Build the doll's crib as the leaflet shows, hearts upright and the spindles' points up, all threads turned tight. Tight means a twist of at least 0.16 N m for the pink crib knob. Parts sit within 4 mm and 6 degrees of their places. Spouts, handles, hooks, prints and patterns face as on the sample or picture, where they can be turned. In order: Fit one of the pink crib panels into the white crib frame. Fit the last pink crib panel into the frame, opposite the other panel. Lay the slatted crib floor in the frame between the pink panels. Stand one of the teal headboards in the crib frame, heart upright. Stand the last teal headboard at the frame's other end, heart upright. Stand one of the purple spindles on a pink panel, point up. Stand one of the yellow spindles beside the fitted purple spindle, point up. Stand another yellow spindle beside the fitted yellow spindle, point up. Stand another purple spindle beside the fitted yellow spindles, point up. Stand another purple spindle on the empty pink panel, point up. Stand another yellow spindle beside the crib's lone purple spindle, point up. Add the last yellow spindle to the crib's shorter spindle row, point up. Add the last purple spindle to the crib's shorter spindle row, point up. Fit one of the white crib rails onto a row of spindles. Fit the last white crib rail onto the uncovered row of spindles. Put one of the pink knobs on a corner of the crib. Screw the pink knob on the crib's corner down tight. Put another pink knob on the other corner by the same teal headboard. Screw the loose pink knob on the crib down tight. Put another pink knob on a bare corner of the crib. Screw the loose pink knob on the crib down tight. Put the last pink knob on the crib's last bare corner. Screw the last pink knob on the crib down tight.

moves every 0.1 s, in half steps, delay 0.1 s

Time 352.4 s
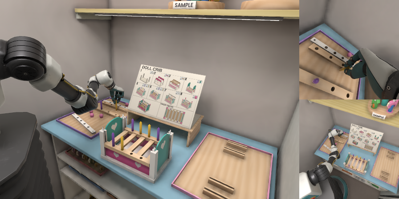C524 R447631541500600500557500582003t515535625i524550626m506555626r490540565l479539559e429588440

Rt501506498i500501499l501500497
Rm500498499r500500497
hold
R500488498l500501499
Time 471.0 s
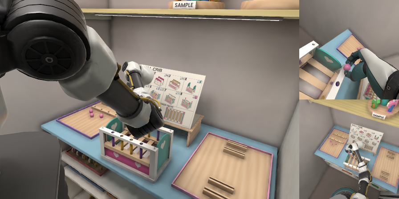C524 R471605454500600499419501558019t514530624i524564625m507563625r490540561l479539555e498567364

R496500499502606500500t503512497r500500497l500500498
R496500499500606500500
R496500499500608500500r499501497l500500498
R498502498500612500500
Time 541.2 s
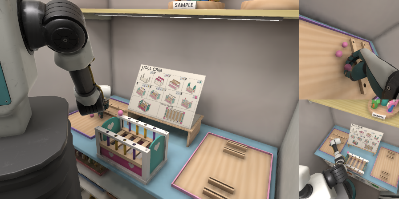C524 R427644515500600500462500592020t515530624i523564625m506565625r490540562l479539556e444576416

Rr500500497
Ri500495499r500500497l500500498
R500490500
R500472500
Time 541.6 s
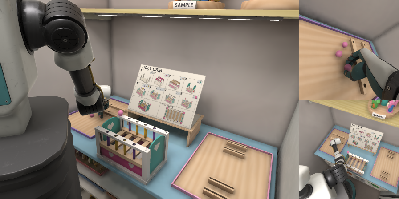C524 R427644515500600500462500592020t515530624i524563625m506565625r491540559l479539553e444577416

R497448496500492500500r499501498l500501499
R491428493500482500500
R486418490500472500500
R486420488498466500500t501512497i499494499m500493498r500502499l500501499
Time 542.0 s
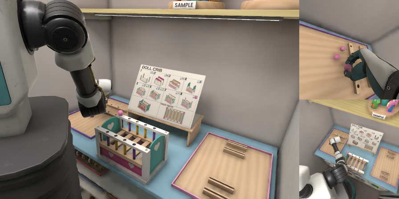C524 R426631514500600500452500588019t515530624i524563625m506565625r490540557l479540552e447578414

R486424486498462500500t501514496i499494498m500492497
R484426486498460502500t501515495i499493498l500501499
R484430484498460500500r500502499l500501499
R483430482498460500500m499492497
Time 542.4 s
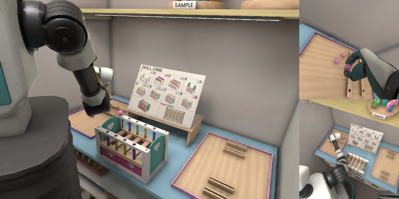C524 R423617511500600499431501573019t515530624i524563625m507564625r490542556l478541551e451576417

R485430482500460500500
R487432482500460500500
R489436481498460500500
R491444481498460500500
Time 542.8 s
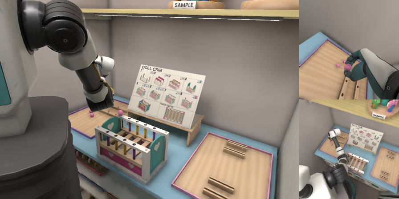C524 R421603508501600499414501552019t515530624i524563625m506564625r490544556l478542551e453573421

R495454482500462502500
R498466484500462502500
R502478488500466500500t501510498i499496499m500494498
R503488490500474500500
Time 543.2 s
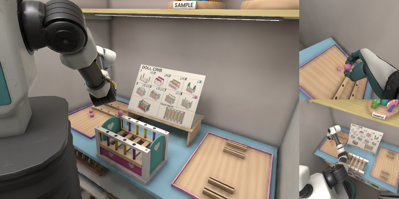C524 R421596505501600500404501528019t515530624i524563625m506564625r490544556l478542551e455569426

R501496494500484500500
R501500496498492500500t501511497
hold
hold
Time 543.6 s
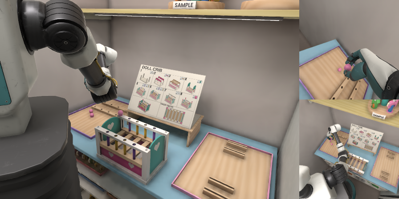C524 R421595504500600499402500521019t516530624i524563625m506564625r490544556l478542551e455568427

hold
B499502498
B495507490
B491515480
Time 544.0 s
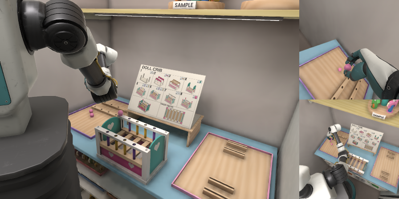C524 R422596503500600499402500522019t516530624i524563625m506564625r490544556l478542551e455568425

R497498494502500500500 B486523469
R495498493 B482530459
B478537450
B475542444
